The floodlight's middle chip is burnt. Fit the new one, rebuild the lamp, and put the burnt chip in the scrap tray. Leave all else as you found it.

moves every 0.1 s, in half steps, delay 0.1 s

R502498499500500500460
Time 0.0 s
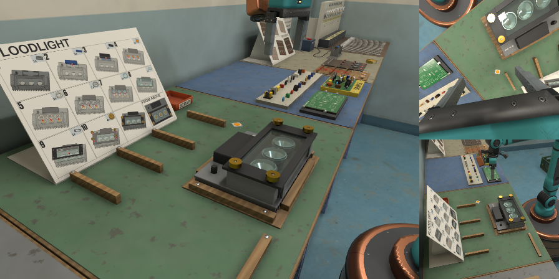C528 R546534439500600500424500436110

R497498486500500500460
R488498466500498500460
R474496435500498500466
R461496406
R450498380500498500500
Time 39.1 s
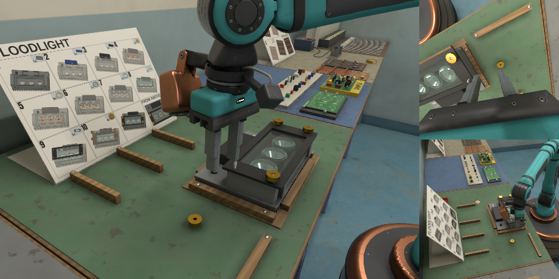C528 R507562351500600499424499435040

R584494520501632497500
R575500518499632498500
R567502514500632500500
R558504513500632500500
R546506511500624500500
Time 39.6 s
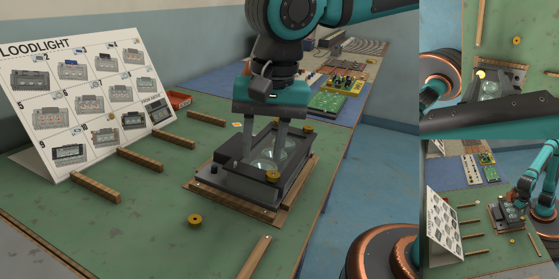C528 R523562356499600500403500525040

R535510509499596498500
R525510506499564498500
R516508503
R507504502500514500500
hold
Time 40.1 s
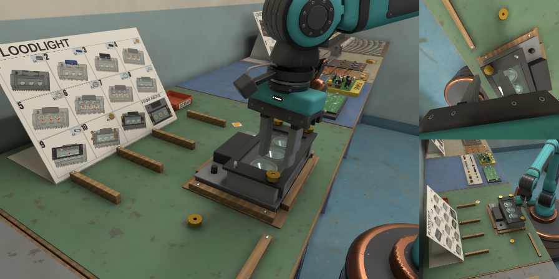C528 R528564357500600500431500573040

hold
R504496499
hold
R504506499
R502522499
R502536499
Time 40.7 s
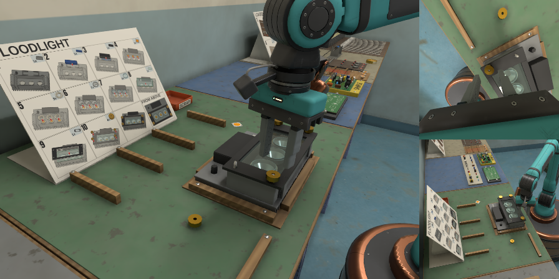C528 R528565357500600500432500573040

R502544499
R502542499
R502534499
R503522501
hold
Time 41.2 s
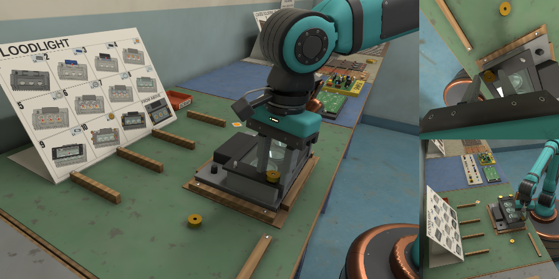C528 R528573357500600500432500573040

hold
R504498499
hold
hold
R502496499500494500460
R502496499500482500500
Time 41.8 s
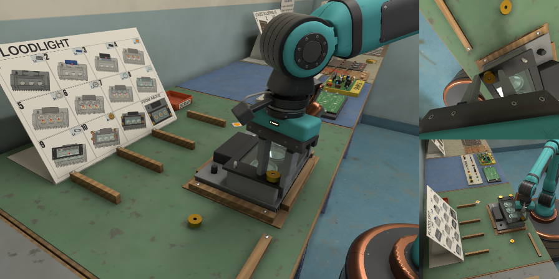C528 R528574357500600500432500573040

R502498499500444500500
R502498499500406500500
R502498499500378500500
R502498499500366500500
R502498499501362502500
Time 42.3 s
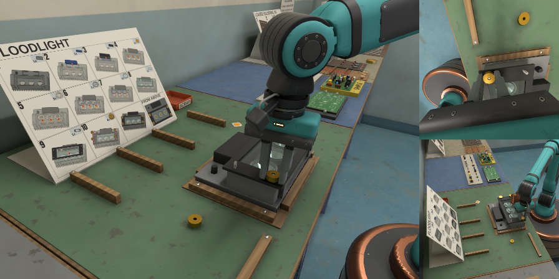C528 R528574357500600500407500537024

R502498499501360502500
R502498499501360502500
R502498499501360502500
R502498499500362500500
R502498499500362500500
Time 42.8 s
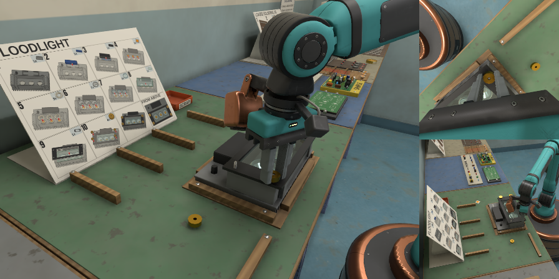C528 R528574357500600500419500442024

R502498499500362500500
R502498499500362500500
R502498499500362500500
R502498499500360500500
R502498499498360501500
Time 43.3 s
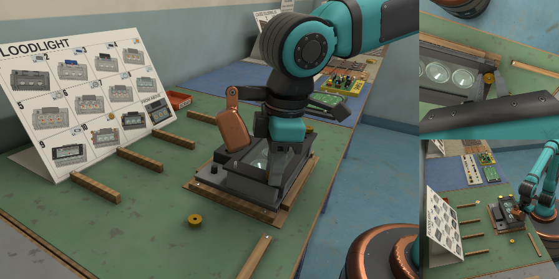C528 R528574357500600500515500401024

R502498499498360501500
R502498499500362500500
R502498499500362500500
R502498499500362500500
R502498499500362500500
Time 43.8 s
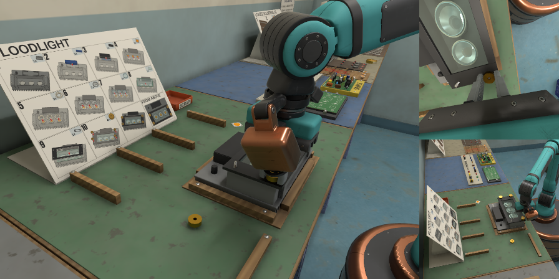C528 R528574357500600500587500451024

R502498499500362500500
R502498499500362500500
R502498499500360500500
R502498499500360500500
R502498499500360500500
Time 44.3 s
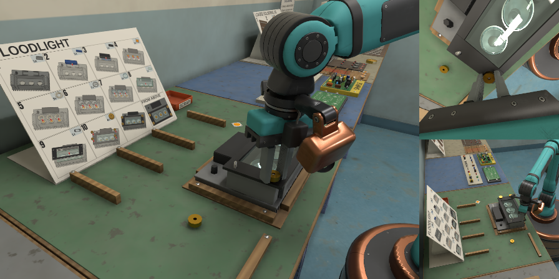C528 R528574357500600500588500547024

R502498499500362500500
R502498499500364500500
R502498499500394500500
R502498499500436500500
hold
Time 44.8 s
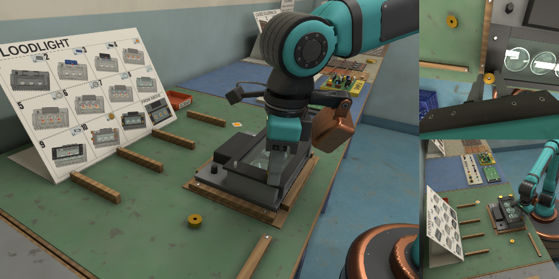C528 R528574357500600500507500600024

hold
hold
hold
R502498499500506500510
R502498499500518500508
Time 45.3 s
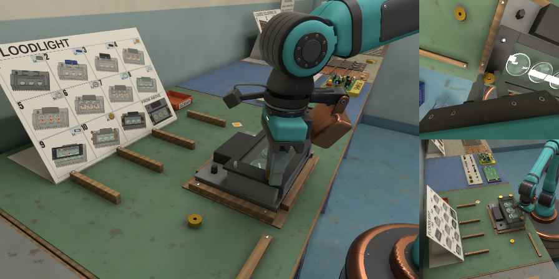C528 R528574357500600500500500600024

R502498499500556500500
R504496501500598500500
R504496501500628500500
R503496501500640500500
R502498499500642500500
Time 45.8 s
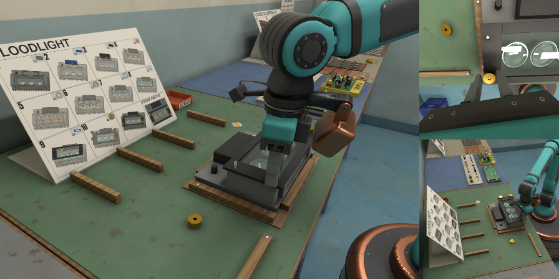C528 R528574357500600500545500589032

R502498499500644500500
R502498499500644500500
R503496501500644500500
R503496501501644502500
R504496499501644502500
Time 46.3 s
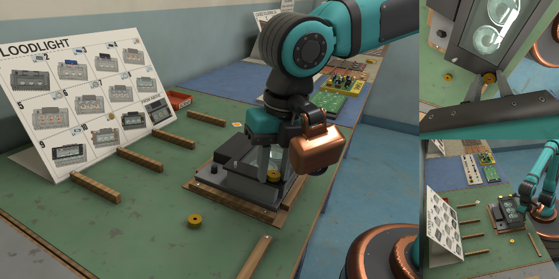C528 R528574357501600500600500507032

R504498499501644502500
R502498499500646500500
R502498499500646500500
R502498499500644500500
R504496499501644502500
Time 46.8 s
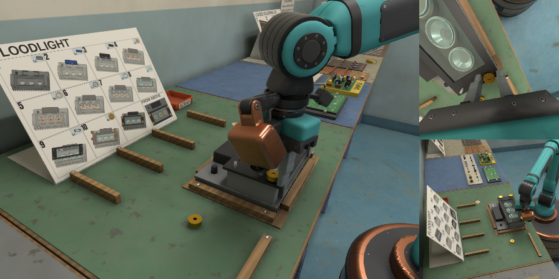C528 R528574357500600500556500417032

R504496501501644502500
R503496501501644502500
R502498499500644500500
R502498499500644500500
R502498499500644500500
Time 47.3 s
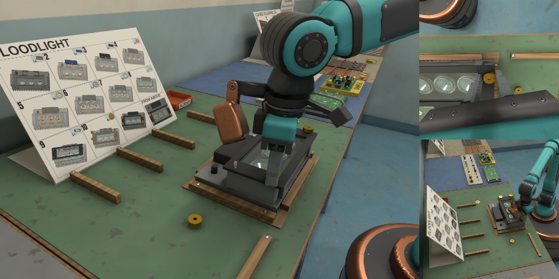C528 R528574357500600500457500410032

R502498499500644500500
R502498499500644500500
R502498499500644500500
R502496499500646500500
R502496499500646500500
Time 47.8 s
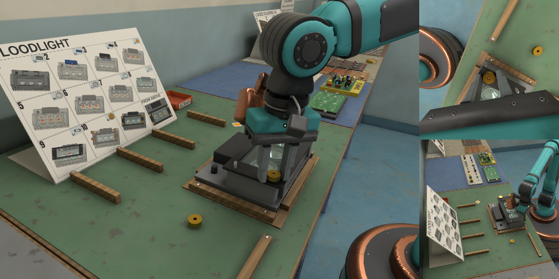C528 R528574357500600500400500492032

R502496499500644500500
R503498501500642500500
R504498501500610500500
R504498501500566500500
hold
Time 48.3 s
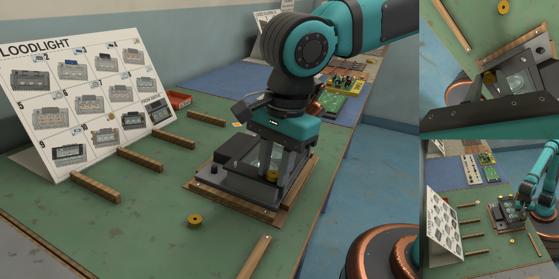C528 R528574357500600500444500583032

R502498499
hold
hold
R502496499500494500468
R502496499500482500500
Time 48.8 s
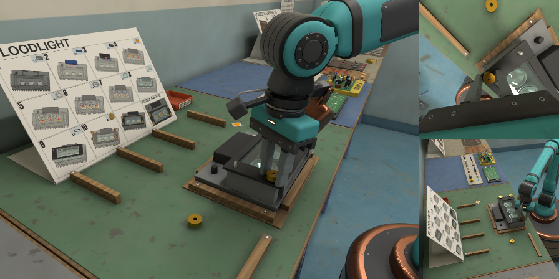C528 R528574357500600500450500587031

R502496499500444500500
R502496499500404500500
R502496499500372500500
R502496499500360500500
R502496499500356500500
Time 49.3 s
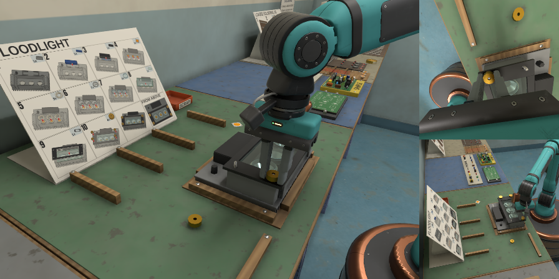C528 R528574357500600500412500547023

R502496499500356500500
R502496499500356500500
R502496499500356500500
R502496499500356500500
R502496499500356500500
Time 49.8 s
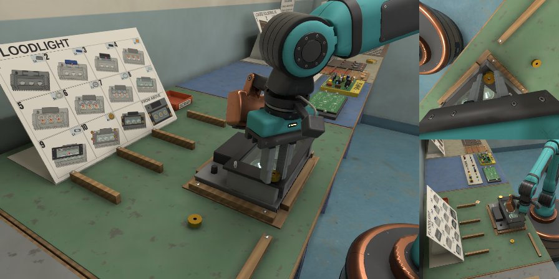C528 R528574357500600500415500448023

R502496499500356500500
R502496499500356500500
R502496499500354500500
R502496499500354500500
R502496499500356500500
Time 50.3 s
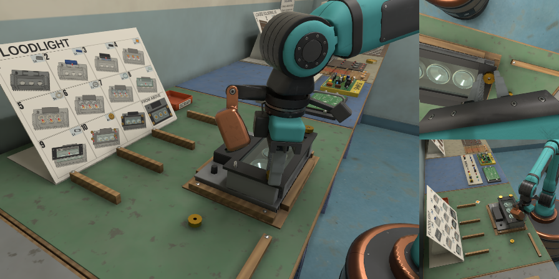C528 R528574357500600500503500400023

R502496499500356500500
R502496499500356500500
R502496499500356500500
R502496499500356500500
R502496499500356500500
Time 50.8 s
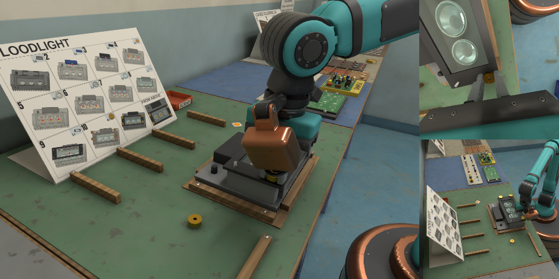C528 R528574357500600500588500452023

R502496499500354500500
R502496499500354500500
R502496499500354500500
R502496499500356500500
R502496499500356500500
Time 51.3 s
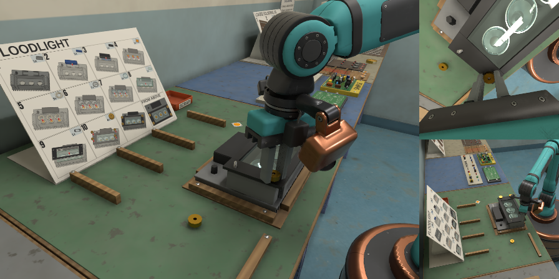C528 R528574357500600500585500552023

R502496499500356500500
R502496499500358500500
R502496499500388500500
R502496499500434500500
hold
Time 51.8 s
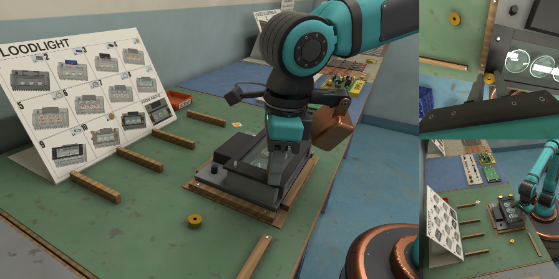C528 R528574357500600500504500600023

hold
hold
hold
R502496499500506500510
R502496499500518500509
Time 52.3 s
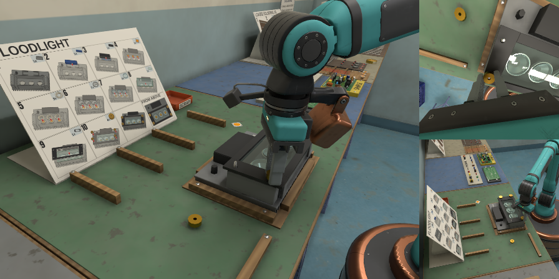C528 R528574357500600500501500600025

R502498499500556500500
R504498501500596500500
R504498501500626500500
R504498501500640500500
R502498499500644500500
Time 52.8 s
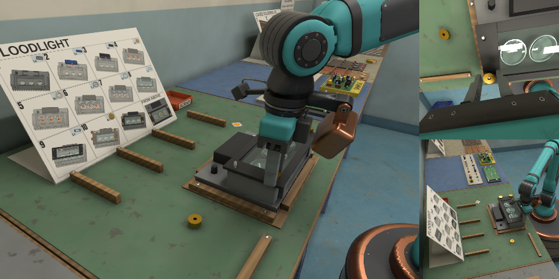C528 R528574357500600500562500579032

R502498499500644500500
R502496499500644500500
R502496499500644500500
R503496501500644500500
R503498501501644502500
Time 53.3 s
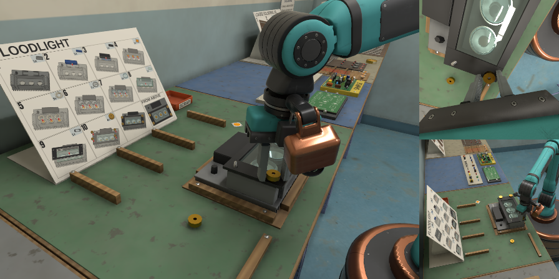C528 R528574357501600500599499486032

R503498501501644502500
R504498499501644502500
R504496499500646500500
R502496499500646500500
R502496499500644500500
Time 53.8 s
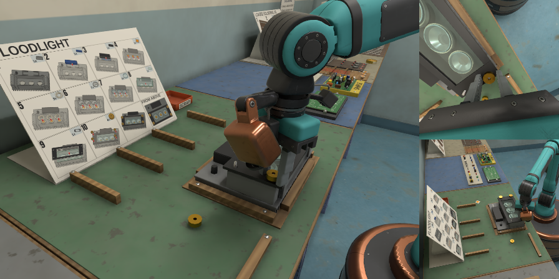C528 R528574357500600500547500412032

R502498499501644502500
R504498499501644502500
R504498499500644500500
R502498499500644500500
R502498499500644500500
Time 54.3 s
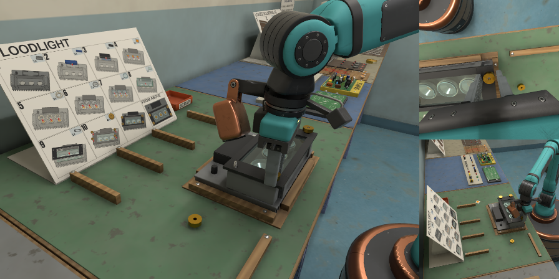C528 R528574357500600500447500415032

R502498499500644500500
R503496501500644500500
R503496501500644500500
R502496499500644500500
R502498499500644500500
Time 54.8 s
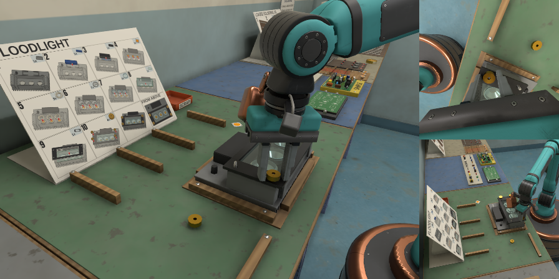C528 R528574357500600500400500503032

R502498499500646500500
R502498499500644500500
R502498499500612500500
R502498499500566500500
hold
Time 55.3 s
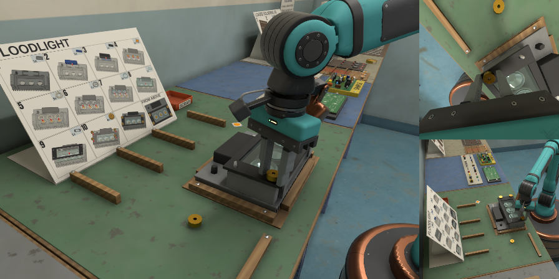C528 R528574357499600500445500583032

hold
hold
hold
R503496501500494500468
R503496501500482500500
R504496499500444500500
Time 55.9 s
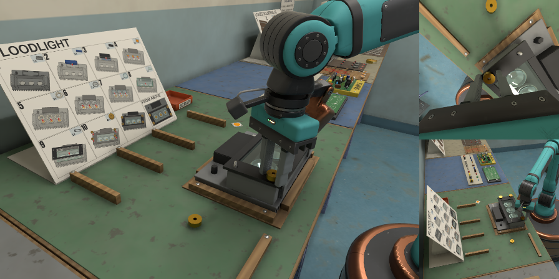C528 R528574357500600500450500586031

R502496499500402500500
R502496499500372500500
R502496499500360500500
R503496501500356500500
R503496501500356500500
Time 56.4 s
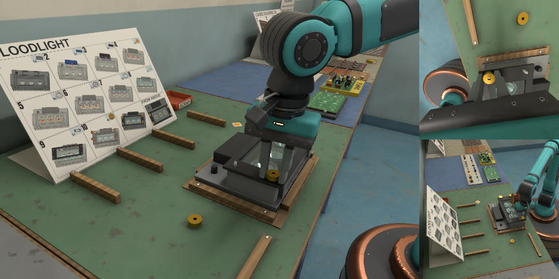C528 R528574357500600500407500538024

R503496501500356500500
R502496499500356500500
R502496499500356500500
R502496499501356502500
R502496499501356502500
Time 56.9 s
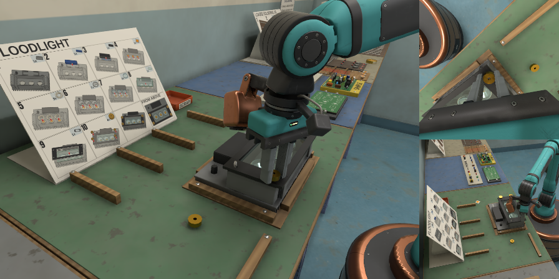C528 R528574357500600500421500439024

R502496499501354502500
R502496499500354500500
R502496499500356500500
R502496499500356500500
R502496499500356500500
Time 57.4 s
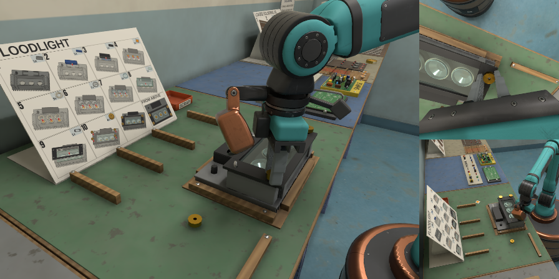C528 R528574357500600500513500401024

R502496499500356500500
R502496499500356500500
R502496499500356500500
R502496499500354500500
R502496499500354500500
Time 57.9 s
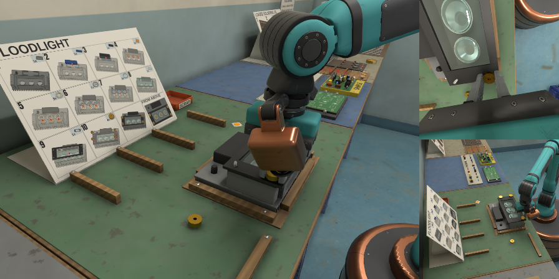C528 R528574357500600500592500461024

R502496499500356500500
R502496499500356500500
R502496499500356500500
R502496499500356500500
R502496499500356500500
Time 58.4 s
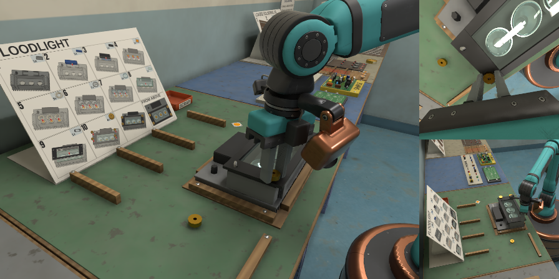C528 R528574357500600500573500569024

R504496499500356500500
R504496499500388500500
R504496499500434500500
hold
R504496499500492500500
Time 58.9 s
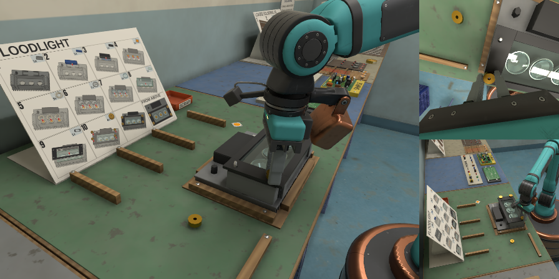C528 R528574357500600500504500600024

hold
hold
R504496499500506500510
R502496499500518500508
R502498499500558500500
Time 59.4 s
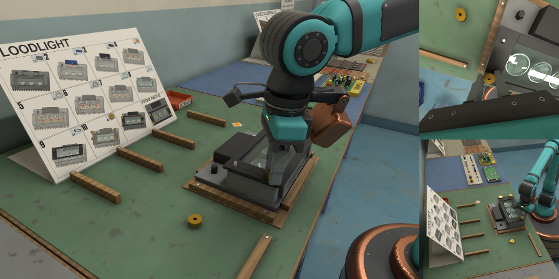C528 R528573357500600500502500600034

R503498501500598500500
R503498501500628500500
R503498501498640501500
R502498499498644501500
R502498499498644501500
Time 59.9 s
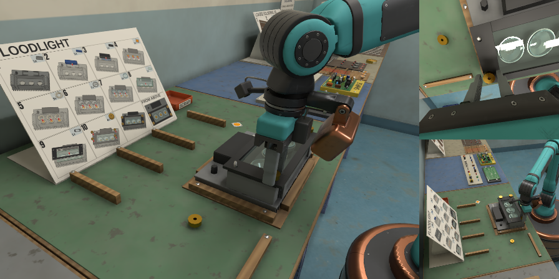C528 R528573357500600500562500579032

R504496499500644500500
R502496499500644500500
R502498499500644500500
R503498501500644500500
R504498501500644500500
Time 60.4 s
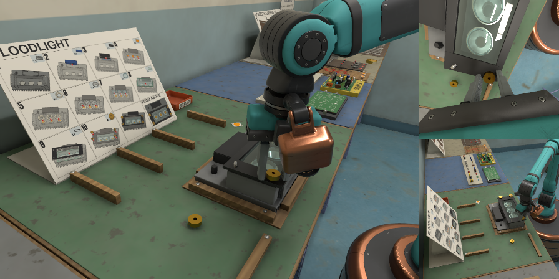C528 R528573357500600500599500486032

R504496501500644500500
R504496499501644502500
R502496499501644502500
R502498499501644502500
R502498499500644500500
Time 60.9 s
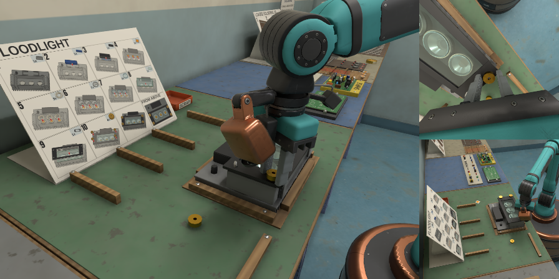C528 R528573357500600500528500404032

R502498499500646500500
R502498499500646500500
R502496499500644500500
R502496499500644500500
R503496501500644500500
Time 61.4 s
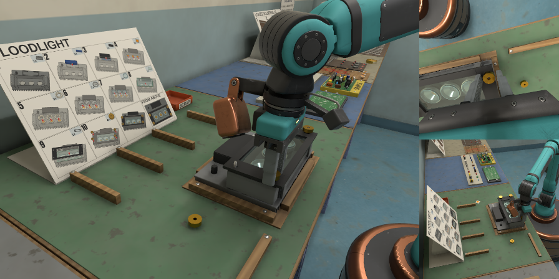C528 R528574357500600500439500421032

R504498501500644500500
R504498501500644500500
R502498499500644500500
R502498499502644499500
R502498499500644500500
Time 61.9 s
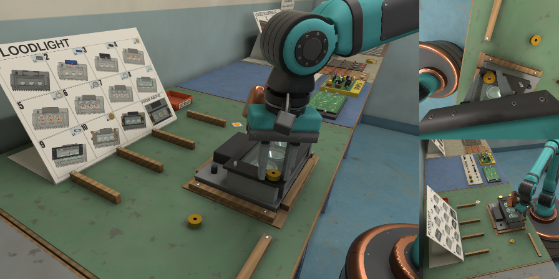C528 R528573357500600499401500513032

R502498499500644500500
R502496499500612500500
R502496499500566500500
hold
hold
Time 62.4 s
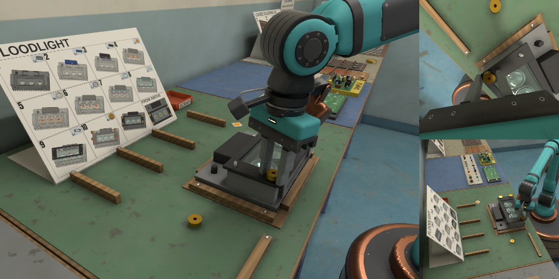C528 R528573357500600500447500585032

hold
hold
R502498499500494500468
R502498499500482500500
R502498499500444500500
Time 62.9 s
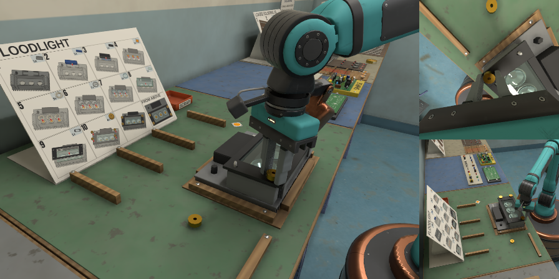C528 R528573357500600500449500586025

R502498499500404500500
R502498499500372500500
R503498501500360500500
R503498501500356500500
R503498501500356500500
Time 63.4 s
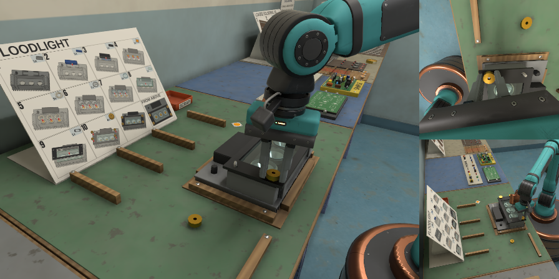C528 R528573357500600500404500528024

R502498499500356500500
R502498499500356500500
R502498499500356500500
R502498499500356500500
R502498499501356502500
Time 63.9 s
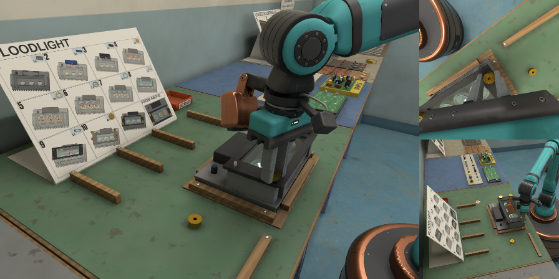C528 R528573357500600500435500424024

R502498499501354502500
R502498499501354502500
R502498499500356500500
R502498499500356500500
R502498499500356500500
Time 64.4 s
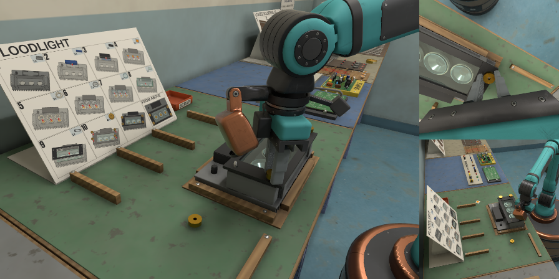C528 R528573357500600500523500403024

R502498499500356500500
R502498499500356500500
R502498499500356500500
R502498499500354500500
R502498499500354500500
